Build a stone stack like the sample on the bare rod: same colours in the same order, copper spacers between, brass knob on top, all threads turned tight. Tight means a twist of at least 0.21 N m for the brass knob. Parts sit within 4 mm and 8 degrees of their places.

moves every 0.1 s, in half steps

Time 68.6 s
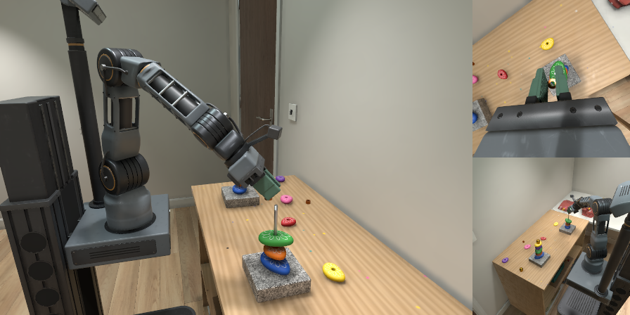C516 R520565399568573490485501401017e424495451

hold
hold
hold
hold
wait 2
R514500500
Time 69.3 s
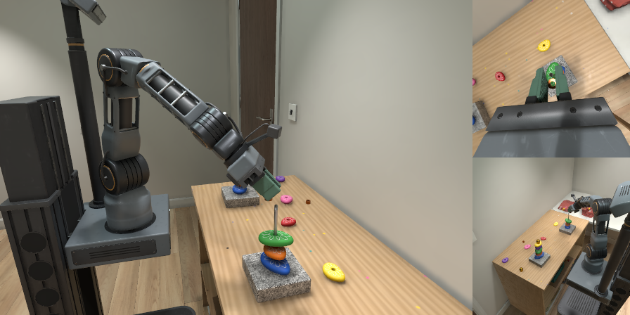C516 R520565398568573489484500401017e424495451

R526504502
R526514502
R514522503
R506526501
R502526499
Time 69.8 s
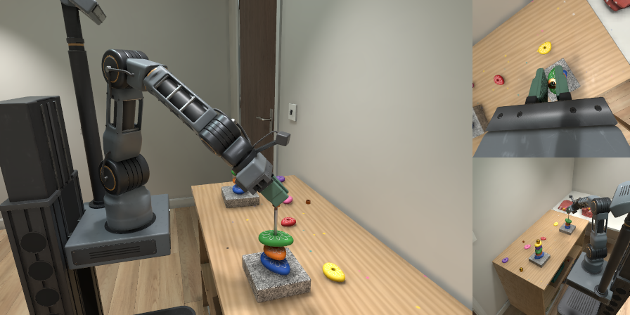C516 R525569399568573489484500401017e428496449

R500524500
R500520500
R500510500
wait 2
R500500500
R500502500
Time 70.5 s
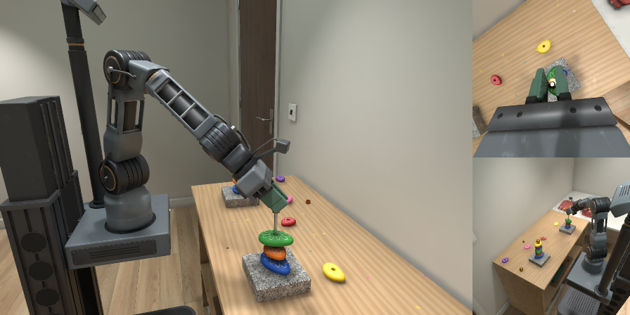C516 R525573398568573489484500401017e430496447

R500516500
R500532500
R500548500
R500556500
R500548500
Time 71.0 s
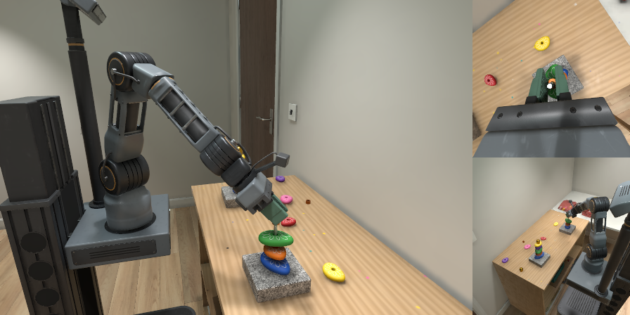C516 R525582398568573489484500401017e433498445

R500536500
R500522500
R500516500
R500508500
hold
